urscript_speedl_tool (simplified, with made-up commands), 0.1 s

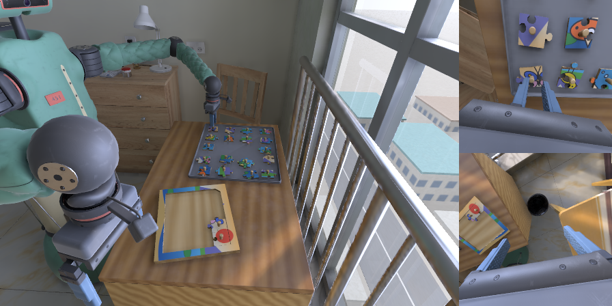R -170 376 238, 0 100 0, -26 0 -96, 110. L -76 647 1234, 0 100 -1, -27 -1 -96, 26. Base. Camera 702, 1 56 83, 100 -2 0

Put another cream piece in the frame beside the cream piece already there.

right: speedl(in_tool([0.005, -0.001, 0.004, 0.00, 0.00, 0.00]), a=5)
right: rq_move(0)
left: speedl(in_tool([-0.005, -0.019, 0.011, 0.07, -0.08, -0.07]), a=5)
left: rq_move(194)
set_base([0.000, 0.000, 0.00])
